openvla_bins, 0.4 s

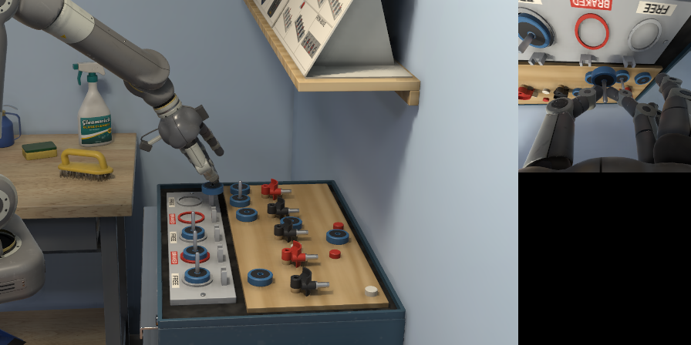R -110 -1 1929, 47 76 44, -15 -42 89, 3, tips 0 -14 175, 30 94 176, 0 12 177, -30 95 176. Base. Camera 799, 2 -94 -35

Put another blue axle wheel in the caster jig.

96 155 118 128 128 128 0 128 127 128 128 128 128 128 129 128 128 128 128 128 128 128
